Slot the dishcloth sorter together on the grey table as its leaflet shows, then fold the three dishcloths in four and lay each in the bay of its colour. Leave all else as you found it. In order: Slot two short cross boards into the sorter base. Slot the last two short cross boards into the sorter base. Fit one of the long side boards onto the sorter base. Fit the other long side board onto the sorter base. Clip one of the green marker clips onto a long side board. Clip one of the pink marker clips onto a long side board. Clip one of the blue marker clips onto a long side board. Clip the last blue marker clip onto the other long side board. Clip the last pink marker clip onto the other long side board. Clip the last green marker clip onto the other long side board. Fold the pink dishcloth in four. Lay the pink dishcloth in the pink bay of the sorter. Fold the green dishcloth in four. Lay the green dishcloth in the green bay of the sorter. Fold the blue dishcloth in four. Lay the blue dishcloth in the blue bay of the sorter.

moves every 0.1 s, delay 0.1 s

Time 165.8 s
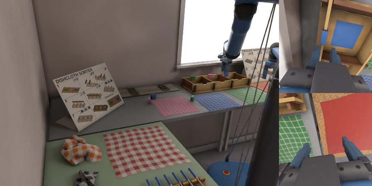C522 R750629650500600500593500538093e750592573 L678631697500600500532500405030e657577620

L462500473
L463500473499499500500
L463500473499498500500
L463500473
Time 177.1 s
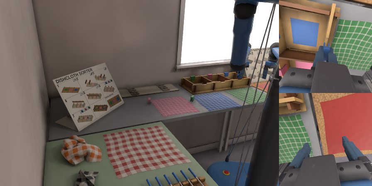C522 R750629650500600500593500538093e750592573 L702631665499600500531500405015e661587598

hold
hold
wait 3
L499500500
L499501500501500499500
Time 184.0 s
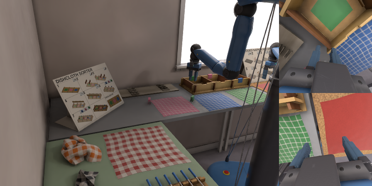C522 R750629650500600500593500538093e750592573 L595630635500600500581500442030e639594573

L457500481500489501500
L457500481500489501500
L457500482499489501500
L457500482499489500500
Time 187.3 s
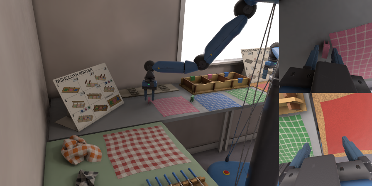C522 R750629650500600500593500538093e750592573 L516650588500600500600500492038e594579576

L500504500
hold
hold
hold
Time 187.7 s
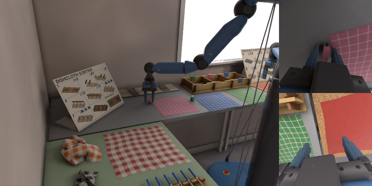C522 R750629650500600500593500538093e750592573 L516651588500600500600500491038e594579576

L500500500500500500462
hold
hold
hold
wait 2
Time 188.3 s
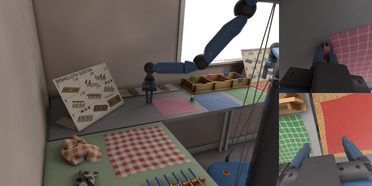C522 R750629650500600500593500538093e750592573 L516651588500600500600500491015e594579576

hold
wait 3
L501495500
L501490500
L501482500
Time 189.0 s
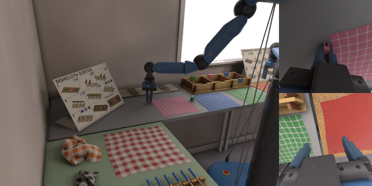C522 R750629650500600500593500538093e750592573 L516649588500600500600500491015e594579576

L502474501
L508473507500502500500
L515476513500504500500
L522481519500506500500
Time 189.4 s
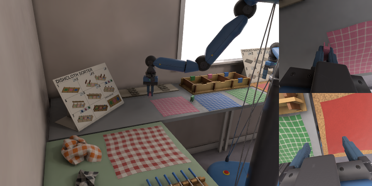C522 R750629650500600500593500538093e750592573 L519638591499600500599501488015e598582577

L527486523500507500500
L530489525500507499500
L530489526501507499500
L531490525501508499500
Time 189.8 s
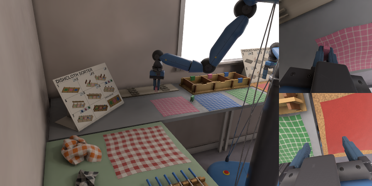C522 R750629650500600500593500538093e750592573 L532632602499600500598501478015e608586579

L532492524500509499500
L533495522500510500500
L534497521500510500500
L535499520500511499500
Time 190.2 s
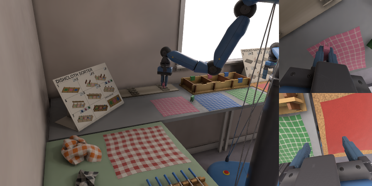C522 R750629650500600500593500538093e750592573 L546629611499600500593501464015e618590580

L536499519500511499500
L536500519501511499500
L535500519501512500500
L535500519500512500500
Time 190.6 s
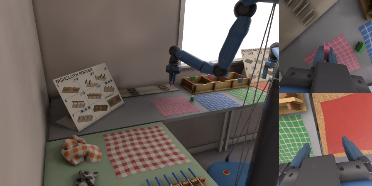C522 R750629650500600500593500538093e750592573 L562629620499600500585501448015e628592578

L536499520500511499500
L536499520500511499500
L536500519500511500500
L535500519501511500500
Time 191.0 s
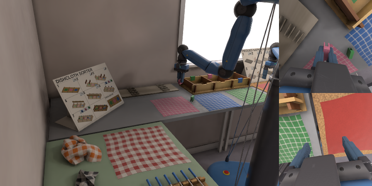C522 R750629650500600500593500538093e750592573 L578629628499600500575500434015e635593576

L535500519501511499500
L536499520500512499500
L536499520500512499500
L535499520500511500500
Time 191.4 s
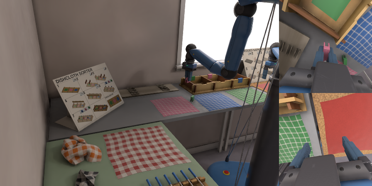C522 R750629650500600500593500538093e750592573 L594629637500600500562500422015e639594575

L535500519501511500500
L536500517501511499500
L537500515500510499500
L538499512500508499500
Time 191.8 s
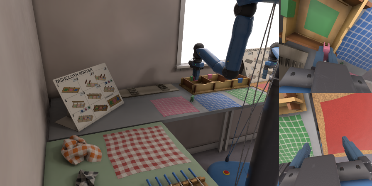C522 R750629650500600500593500538093e750592573 L610629644500600500549500413015e641594574

L539499508500506499500
L540500506500505500500
L541500505500504500500
L540500504501504499500
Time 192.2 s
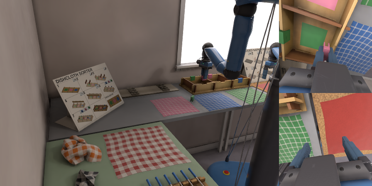C522 R750629650500600500593500538093e750592573 L628629647499600500542500409015e642594572

L540500504501505499500
L540500505500505499500
L540500506500505499500
L540501506500504499500
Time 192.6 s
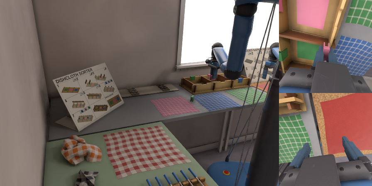C522 R750629650500600500593500538093e750592573 L648629649500600501534501406015e643594572

L539502506500503499500
L533503505
L526504504
L517503503500500500500
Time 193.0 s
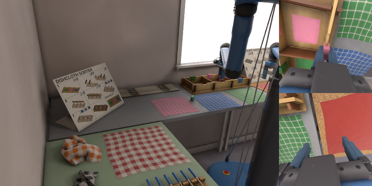C522 R750629650500600500593500538093e750592573 L660630651500600501532501405015e644594575

L509502502
L504500501
hold
hold
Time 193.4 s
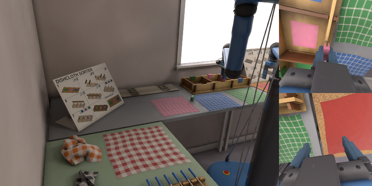C522 R750629650500600500593500538093e750592573 L663631651500600501532501405015e645594576

L500500500
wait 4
L499501500
L499503501500501500500
L499504501
L500504500
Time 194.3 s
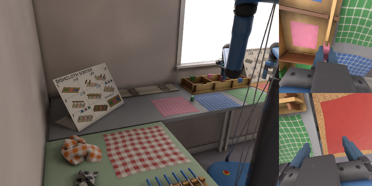C522 R750629650500600500593500538093e750592573 L662632652500600500531500405015e645594576

L500504500
L500505500
L500506500
L500506500
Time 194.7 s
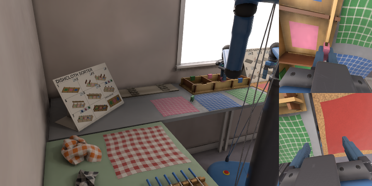C522 R750629650500600500593500538093e750592573 L663634652500600500531500405015e645594576

L500505500
L500505499
L500505499
L500505500
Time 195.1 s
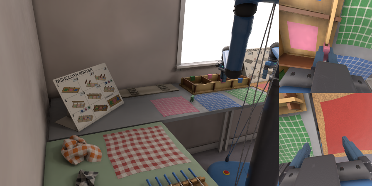C522 R750629650500600500593500538093e750592573 L663637652500600501531501405015e644594575

L500506500
L500506500
L500505500
L500505500
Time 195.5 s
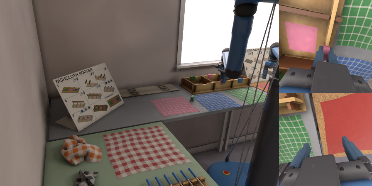C522 R750629650500600500593500538093e750592573 L663639652500600500531500405015e644594575

L500505499
L499504499
L499505500
hold
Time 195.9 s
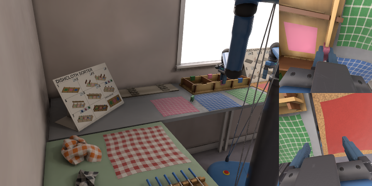C522 R750629650500600500593500538093e750592573 L663640652500600501531501405015e644594575

L500500501
L499500500
hold
hold
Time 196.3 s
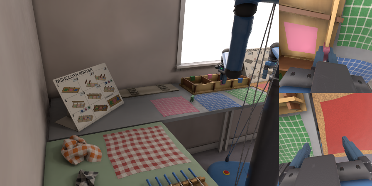C522 R750629650500600500593500538093e750592573 L662640652500600500531500405015e644594575

hold
hold
L500500500500500500515
hold
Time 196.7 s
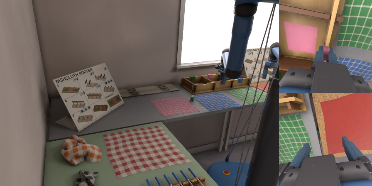C522 R750629650500600500593500538093e750592573 L662640652500600500531501405015e644594575

hold
hold
hold
hold
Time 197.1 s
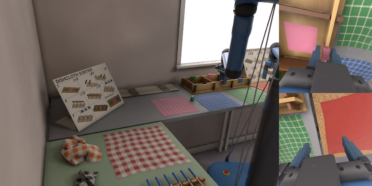C522 R750629650500600500593500538093e750592573 L662640652500600500531500405030e644594575

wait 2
R500498500 L500499500
R500492500e500492500 L500493500e500492499
R500484500e500483500 L500484500e500483499
R500479500e500479500 L500478499e500479500
R500478499e500480500 L500478499e500480500
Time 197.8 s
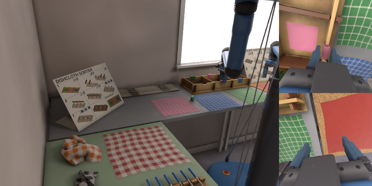C522 R750624651500600500593500538093e750586573 L662635652500600501531501405030e644588575

R500481499e500480499 L500481500e500480500
R500489500e500486499 L500488500e500486500
hold
hold
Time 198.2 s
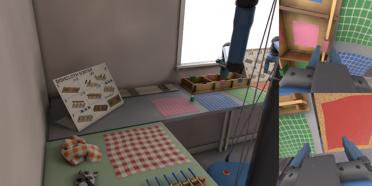C522 R750617650500600500593500538093e750580573 L662629652500600500531500405030e644582574

R500499500
hold
hold
B499501501
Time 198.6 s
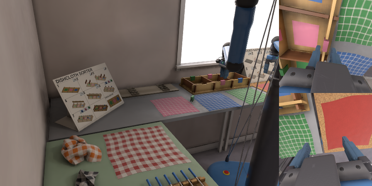C522 R750617650500600500593500538093e750580573 L662629652500600500531500405030e644582574

L500500500 B497506506
B494512512
B490519518
B487525524
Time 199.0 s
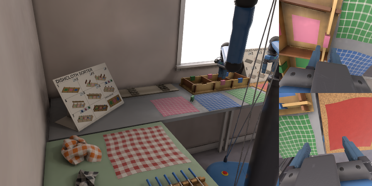C522 R742618651499600500591501541093e744580573 L654629649499600500534500406030e638582571

B484530529
B482534533
B479538537
B477540540
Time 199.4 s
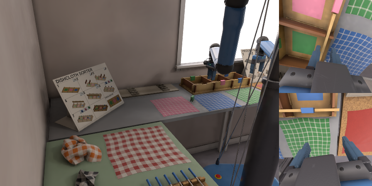C522 R711618648500600500586500551093e725580572 L624629636500600500545500411030e620582559

B476542543
B476544544
B475545544
B475544544
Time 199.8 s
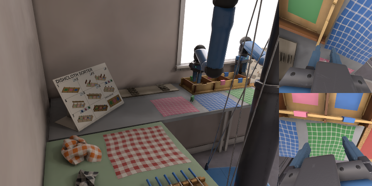C522 R680617642500600500579500561093e700580567 L595629620500600500555500416030e598582541

B477542543
B478540540
B480537536
B482532532
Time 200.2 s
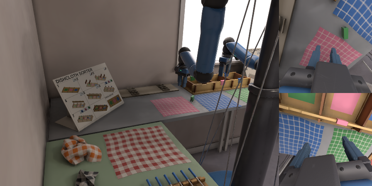C522 R649617632500600500571500570093e678580560 L567629599500600500565500424030e580582521

B485527528
B488522522
B492517516
B495511511
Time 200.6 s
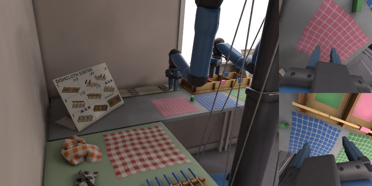C522 R632617624500600500566500575093e666580555 L553629586500600501570500429030e571582509

hold
hold
hold
hold
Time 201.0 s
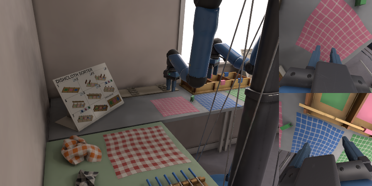C522 R630617624500600500566500575093e665580555 L551629585500600500571500429030e570582508

hold
hold
R498500498500498500500
R497501498500496500497
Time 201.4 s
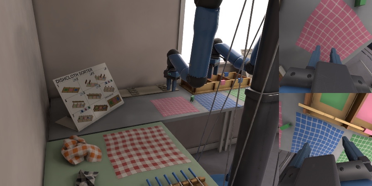C522 R630617623500600500564500577093e665580554 L551629585500600500571500429030e570582508

R494502496500493500500
R491503494500489500500
R488504493500486500500
R487504491500485500492
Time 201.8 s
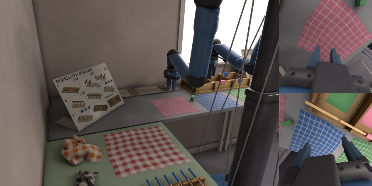C522 R625619621500600500550500587083e664580554 L551629585500600500571501429030e570582508

R486503491500484500500
R486504491500484500495
R486504491500484500500
R487504491500484500496
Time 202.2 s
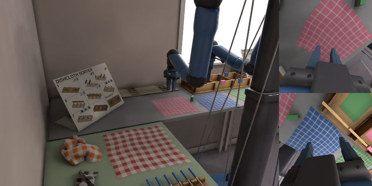C522 R620621617500600500530500595076e663580552 L551629585500600500571500429030e570582508

R487504491500484500500
R487504491500484500496
R486504491500484500500
R486504491500484501495
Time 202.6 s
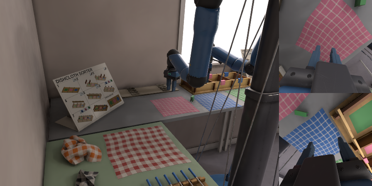C522 R614623613501600500506500600068e662580552 L551629585500600500571500429030e570582508

R487504492500484501500
R487504492500484500496
R487504491500484500500
R487505491500484500497
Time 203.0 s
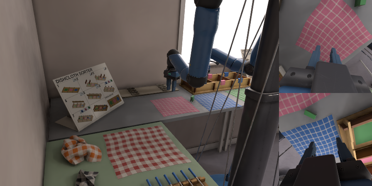C522 R608625610500600500481500598059e661580551 L551629585500600500571500429030e570582508

R488505491500484500500
R489505492500484500496
R489506492500484500500
R490506492500484500497
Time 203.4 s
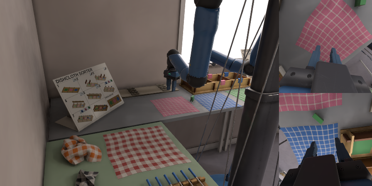C522 R603627606500600500457500590052e659580551 L551629585500600500571500429030e570582508

R490506492500484500500
R490506492500484501496
R489506491500484501500
R490506491500485500497
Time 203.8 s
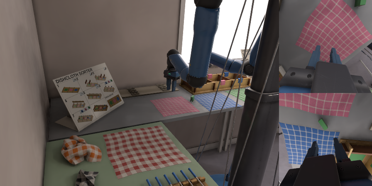C522 R598630602500600501436499577045e658580550 L551629585500600500571500429030e570582508

R490505492500485500500
R490506492499484500496
R490507492499484500500
R490508493500485500500
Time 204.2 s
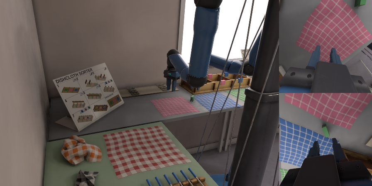C522 R594633599500600500420500560039e657580550 L551629585500600500571500429030e570582508

R493512495500489500500
R496515497500494500500
R498513498
R500509499
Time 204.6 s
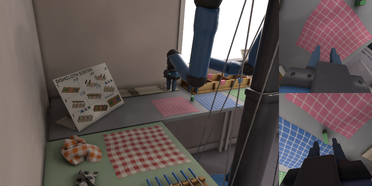C522 R591639597500600500414500551039e656580550 L551629585500600500571500429030e570582508

hold
R500501500
hold
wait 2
R500502500
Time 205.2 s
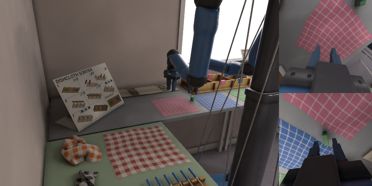C522 R591640597500600500414500551039e656580550 L551629585500600500571500429030e570582508

R500504500
R501508501
R501512501
R501515500
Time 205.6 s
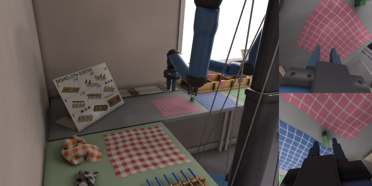C522 R592643598500600500414500551039e656580550 L551629585500600500571500429030e570582508

R500516500501500501500
R500514501
R501511500
R501507500
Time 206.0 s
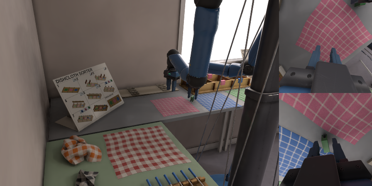C522 R592650598500600501414499551039e656580550 L551629585500600500571500429030e570582508

R501504500
R500502500
hold
hold
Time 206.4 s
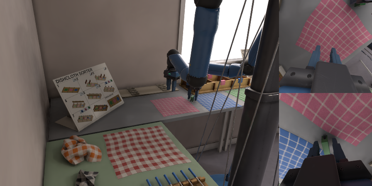C522 R592651598499600501414499551039e655580550 L551629585500600500571500429030e570582508

R500499500
R500499500500500500462
hold
hold
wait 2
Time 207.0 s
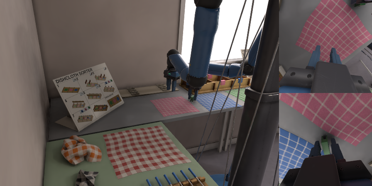C522 R592651598499600501414499551018e655580550 L551629585500600500571500429030e570582508

hold
hold
hold
R500495500
R500490500
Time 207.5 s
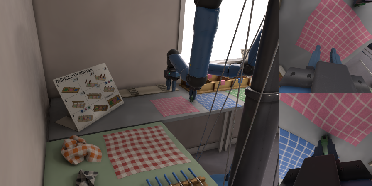C522 R592649598499600501414499551015e656580550 L551629585500600500571500429030e570582508

R501481500
R502474502
R505474507499504500500
R509479512499508500500
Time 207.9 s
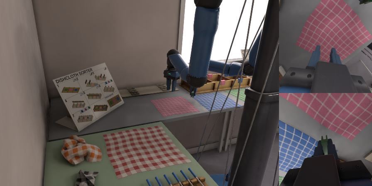C522 R593640599499600500415499553015e657580550 L551629585500600500571500429030e570582508

R513486518500512500500
R516491522500514499500
R518493523500514499500
R518493524500514500500
